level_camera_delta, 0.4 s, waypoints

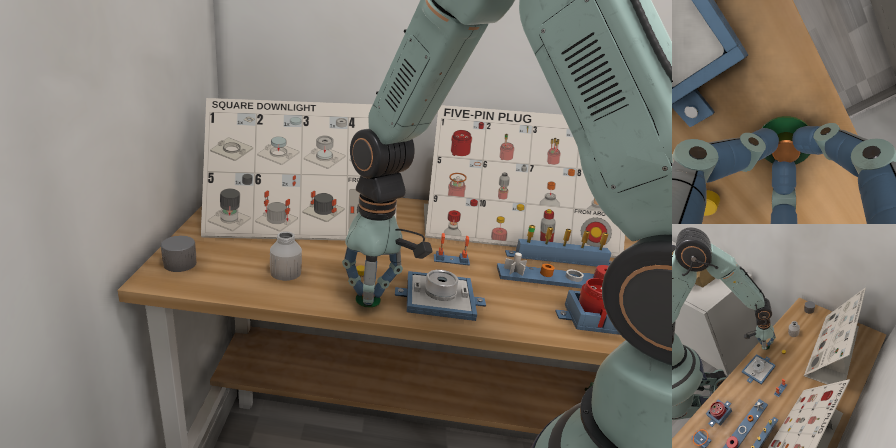R 81 471 716, 0 100 0, -93 0 -37, 14, tips 0 -13 146, 14 8 146, -14 8 146. Base. Camera 497, 2 43 90, 100 -5 0

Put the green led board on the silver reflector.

R506432501500500500486t500512493i485492491m515491490 B500500500
